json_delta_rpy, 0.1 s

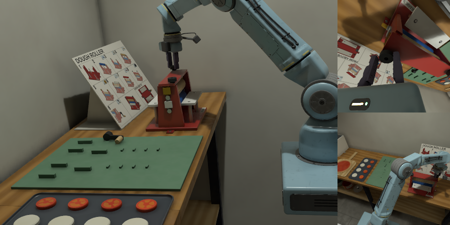R 550 -302 185, 0 0 -100, -69 72 0, 35. Base. Camera 189 1203 469, 25 -93 -29, -97 -23 -11

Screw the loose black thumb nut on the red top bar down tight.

{"arm": {"position": {"x": -0.7, "y": -2.7, "z": 0.1}, "rotation": {"roll": 0.0, "pitch": 0.0, "yaw": 9.7}}}
